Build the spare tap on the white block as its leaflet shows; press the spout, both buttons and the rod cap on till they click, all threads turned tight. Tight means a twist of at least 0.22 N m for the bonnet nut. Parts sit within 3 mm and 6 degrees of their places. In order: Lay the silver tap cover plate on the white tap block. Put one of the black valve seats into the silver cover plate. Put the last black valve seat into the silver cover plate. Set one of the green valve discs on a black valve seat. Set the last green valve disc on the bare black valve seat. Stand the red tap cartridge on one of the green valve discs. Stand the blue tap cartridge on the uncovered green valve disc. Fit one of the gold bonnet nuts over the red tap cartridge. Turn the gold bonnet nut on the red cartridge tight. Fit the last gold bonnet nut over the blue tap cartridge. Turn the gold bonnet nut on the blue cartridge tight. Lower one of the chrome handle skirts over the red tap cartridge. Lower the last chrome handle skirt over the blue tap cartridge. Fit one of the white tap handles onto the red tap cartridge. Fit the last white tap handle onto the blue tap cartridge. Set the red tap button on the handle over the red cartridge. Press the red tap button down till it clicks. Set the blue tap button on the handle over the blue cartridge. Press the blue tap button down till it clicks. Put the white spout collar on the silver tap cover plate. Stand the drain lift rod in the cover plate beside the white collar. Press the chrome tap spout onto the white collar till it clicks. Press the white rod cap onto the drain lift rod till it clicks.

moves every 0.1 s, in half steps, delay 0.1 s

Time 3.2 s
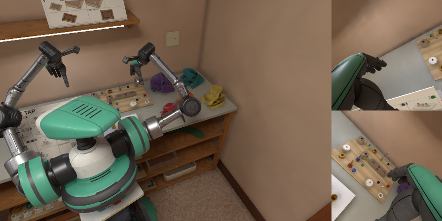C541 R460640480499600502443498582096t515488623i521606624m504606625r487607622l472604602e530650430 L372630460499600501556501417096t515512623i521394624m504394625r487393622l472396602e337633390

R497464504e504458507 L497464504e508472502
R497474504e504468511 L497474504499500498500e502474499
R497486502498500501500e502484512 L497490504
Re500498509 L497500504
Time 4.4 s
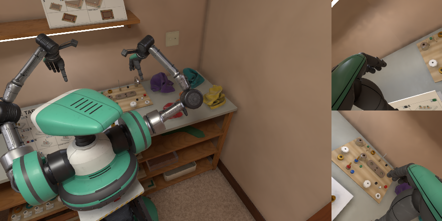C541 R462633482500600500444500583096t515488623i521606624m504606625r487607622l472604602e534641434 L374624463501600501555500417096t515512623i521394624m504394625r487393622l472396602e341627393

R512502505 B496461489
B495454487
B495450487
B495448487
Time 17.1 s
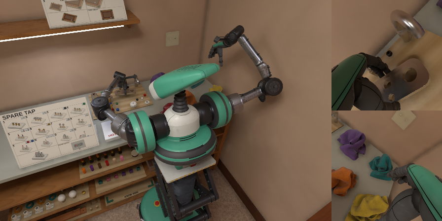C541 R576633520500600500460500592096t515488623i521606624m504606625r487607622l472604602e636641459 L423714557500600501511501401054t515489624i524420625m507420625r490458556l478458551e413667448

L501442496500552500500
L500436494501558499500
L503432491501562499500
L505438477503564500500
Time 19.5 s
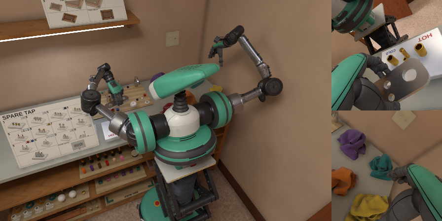C541 R576633520500600500460500592096t515488623i521606624m504606625r487607622l472604602e636641459 L420696495504600498441503580054t515489624i524419626m506419625r490457556l478458551e407645436

L485510464499536501500e500474486
L491512478499526501500
L496508490499516501500
L498508496499508501500
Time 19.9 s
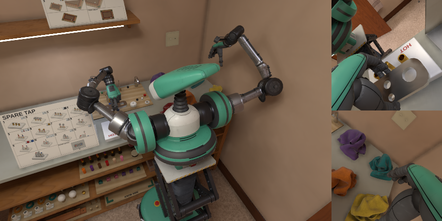C541 R576633520500600500460500592096t515488623i521606624m504606625r487607622l472604602e636641459 L417698488503600497460504592054t515489624i524419626m506419625r490457556l478458551e407642433

hold
hold
L500500500500500500500
hold
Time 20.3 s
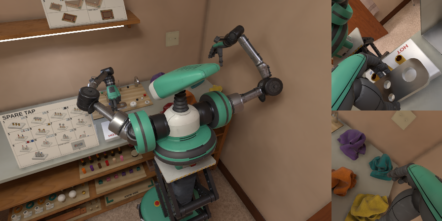C541 R576633520500600500460500592096t515488623i521606624m504606625r487607622l472604602e636641459 L417699488502600497463504593054t515489624i524419626m506419625r490457556l478458551e407642433

L500496500
L500490500
L504486493e503484494
L511486483e497484480
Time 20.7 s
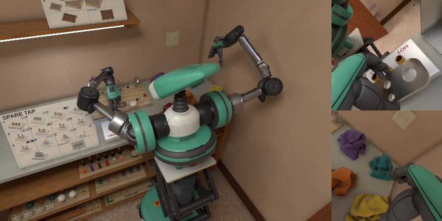C541 R576633520500600500460500592096t515488623i521606624m504606625r487607622l472604602e636641459 L417698488502600497463504593054t515489624i524419626m506419625r490457556l478458551e407641433

L521492467503500500500e485492466
L530506451e478498454
L535518440503498500500e475502445
L538524437e476504444
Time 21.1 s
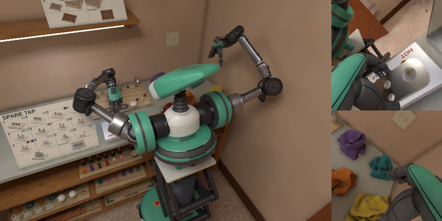C541 R576633520500600500460500592096t515488623i521606624m504606625r487607622l472604602e636641459 L422699481502600498463503593054t515489624i524419626m506419625r490457556l478458551e405640427

L536526440501498499500e479508450
L530524451501498499500
L521522467
L510518484
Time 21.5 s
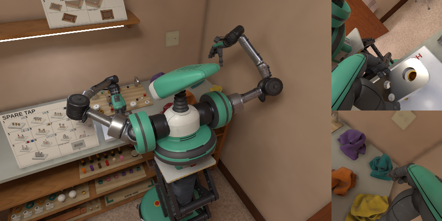C541 R576633520500600500460500592096t515488623i521606624m504606625r487607622l472604602e636641459 L428704469502600500461501592054t515489624i524419626m506419625r490457556l478458551e400641416

L501512496500500500500
hold
L500500500t501482496i499512498m500512498
Lt500495499i500508499m500508500
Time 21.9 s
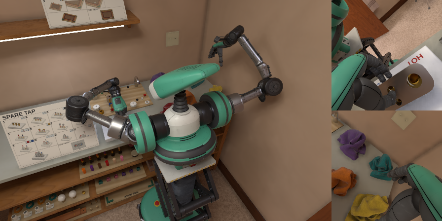C541 R576633520500600500460500592096t515488623i521606624m504606625r487607622l472604602e636641459 L429706469502600500461501592024t516468622i523429625m506430623r490457556l478458551e399642416

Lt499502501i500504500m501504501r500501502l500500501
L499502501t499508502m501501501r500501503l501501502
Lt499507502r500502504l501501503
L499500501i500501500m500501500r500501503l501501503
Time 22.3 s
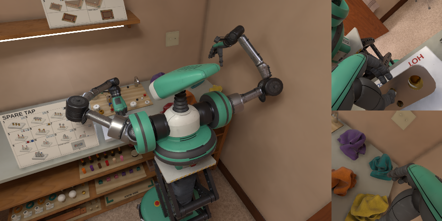C541 R576633520500600500460500592096t515488623i521606624m504606625r487607622l472604602e636641459 L429706468502600500461501592023t515470623i523432625m507433624r490458558l479459553e399642416

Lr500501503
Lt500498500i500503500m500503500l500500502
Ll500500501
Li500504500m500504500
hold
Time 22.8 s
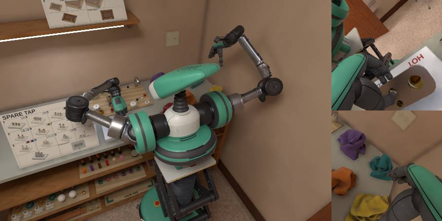C541 R576633520500600500460500592096t515488623i521606624m504606625r487607622l472604602e636641459 L429705468502600500461501592021t515469623i523433625m507433625r490459561l478460555e399642416

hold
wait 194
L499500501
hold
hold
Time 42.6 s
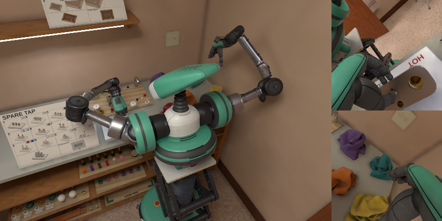C541 R576633520500600500460500592096t515488623i521606624m504606625r487607622l472604602e636641459 L429705468502600500461501592020t515469623i524434625m507434625r490459561l478460555e399642415

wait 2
Lt500504501i500498500m500498500r500500501l500501501
Lt500515502i500487501m500487501r500500502l501501502
Lt500526501i501478500m500477500r500500503l501501503
Lt500525501i500478500m500477500
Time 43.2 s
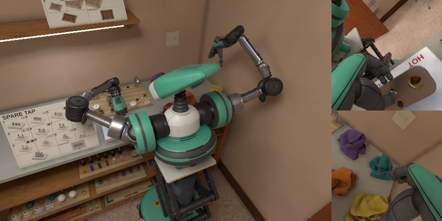C541 R576633520500600500460500592096t515488623i521606624m504606625r487607622l472604602e636641459 L429705468502600500461501592035t515477624i524427626m507427626r490459563l479461557e399642416

Li500486499r500500502l500500502
Lm500494500r500500502
Ll500500501
Lr500501501
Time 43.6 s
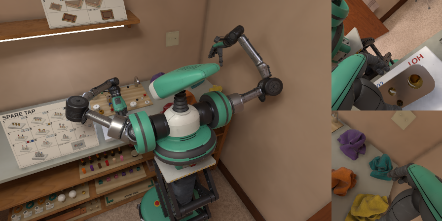C541 R576633520500600500460500592096t515488623i521606624m504606625r487607622l472604602e636641459 L429705468502600500461501592074t515498625i524409625m507409625r490459565l479461559e399642416

hold
hold
L500492500
L500484500
L500472500
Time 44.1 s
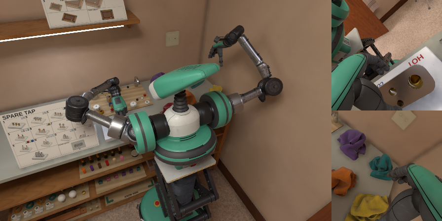C541 R576633520500600500460500592096t515488623i521606624m504606625r487607622l472604602e636641459 L429704468502600500461501592075t515498625i524409625m507408626r490460566l479461559e399642415

L500464500
L500466500
L500474500
hold
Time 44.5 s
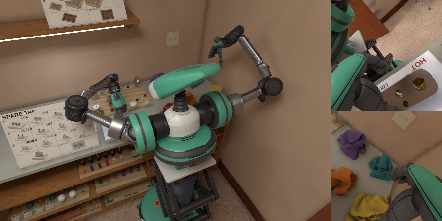C541 R576633520500600500460500592096t515488623i521606624m504606625r487607622l472604602e636641459 L429698468502600500461501592075t515498625i524409625m507408626r490460566l479461559e400641415

L500496500
hold
hold
B496500500
B483500500
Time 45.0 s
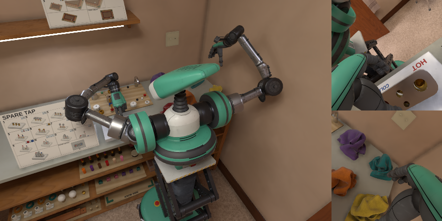C541 R576634520500600500460500592096t515488623i521606624m504606625r487607622l472604602e637641459 L429697468502600500461501592075t515498625i524409625m507408626r490460566l479461559e400640414

B467501500
B453501500
L507492484 B449501500
B454501500
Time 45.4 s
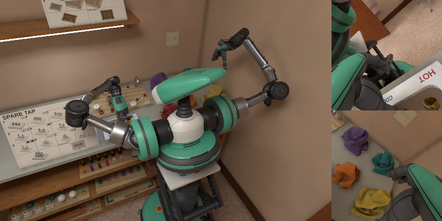C541 R582633504500600500460500592096t515488623i521606624m504606625r487607622l472604602e643641444 L435697453502600500461501592075t515498625i524409625m507408626r490460566l479461559e406640399

B467501500
B485501500
hold
hold
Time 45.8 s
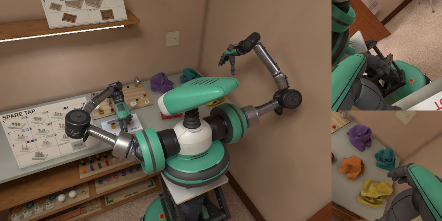C541 R586633496500600501460499592096t515488623i521606624m504606625r487607622l472604602e646641436 L439697444502600500461500592075t515498625i524409625m507408626r490460566l479461559e409640391

hold
hold
hold
hold
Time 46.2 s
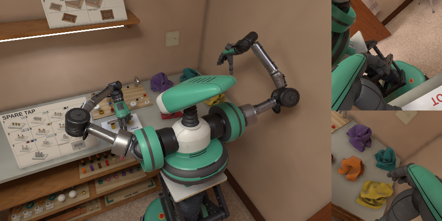C541 R585633497500600500460500592096t515488623i521606624m504606625r487607622l472604602e646641436 L438697445502600500461501592075t515498625i524409625m507408626r490460566l479461559e409640391

hold
hold
hold
hold
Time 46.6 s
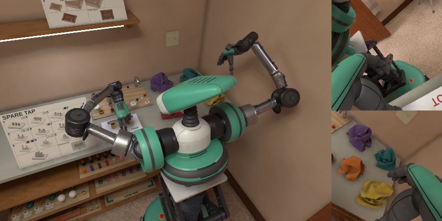C541 R585634497500600500460500592096t515488623i521606624m504606625r487607622l472604602e646641436 L438697445502600500461501592075t515498625i524409625m507408626r490460566l479461559e409640391

L501498499500498500500
L500496500501492501500
L500492500503486500500
L500488500504478501500
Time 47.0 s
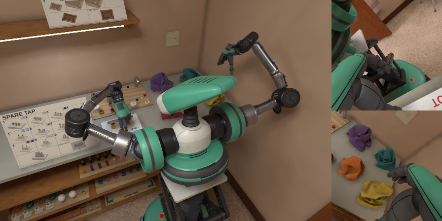C541 R585633497500600500460500592096t515488623i521606624m504606625r487607622l472604602e646641436 L438697445501600500458500591075t515498625i524409625m507408626r490460566l479461559e409640391

L499486501506470503500
L497484506506462506500
L495486514506454506500e497498477
L493490521507448507500e498496479
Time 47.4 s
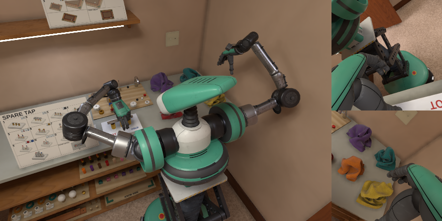C541 R585633497500600500460500592096t515488623i521606624m504606625r487607622l472604602e646641436 L438694447498600505435495576075t515498625i524409625m507408626r490460566l479461559e408641386

L492494526509442508500e498496476
L491496527507438510500e494510477
L491496527506438511500e492516479
L491498527506438511500
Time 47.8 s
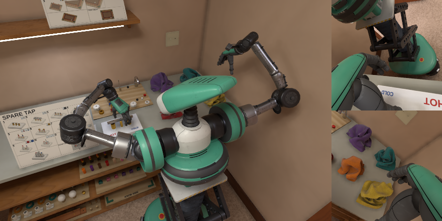C541 R585633497500600500460500592096t515488623i521606624m504606625r487607622l472604602e646641436 L435693452489599506410487542075t515498625i524409625m507408626r490460566l479461559e407642382

L492496528505438513500
L491494530503438511500
L491494530502438513500
L491496530500438511500
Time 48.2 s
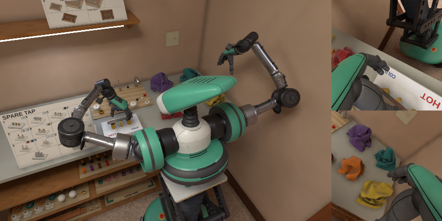C541 R585633497500600500460500592096t515488623i521606624m504606625r487607622l472604602e646641436 L433692457480598502402480506075t515498625i524409625m507408626r490460566l479461559e407643380

L491498530499438513500
L489498531496438513500
L491498533496438513500
L491498533495438511500
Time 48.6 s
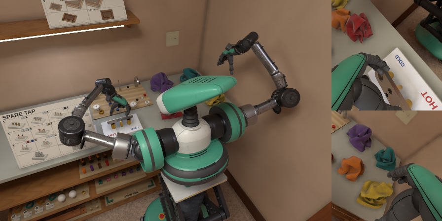C541 R585633497500600500460500592096t515488623i521606624m504606625r487607622l472604602e646641436 L431691464472595488414470460075t515498625i524409625m507408626r490460566l479461559e407640381

L489500531495438511500
L487500531493438510500
L487500531492438509500e508492530
L488500533490438507500e509492534
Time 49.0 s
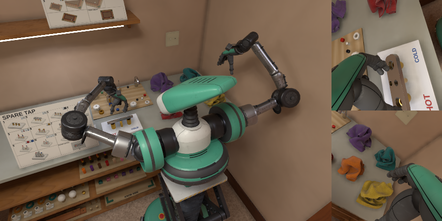C541 R585633497500600500460500592096t515488623i521606624m504606625r487607622l472604602e646641436 L428691470475592471441462429075t515498625i524409625m507408626r490460566l479461559e409637386

L487502531490438507500e513484535
L487502531490438507500
L486510526489438506500e511496532
L489520520489438503500
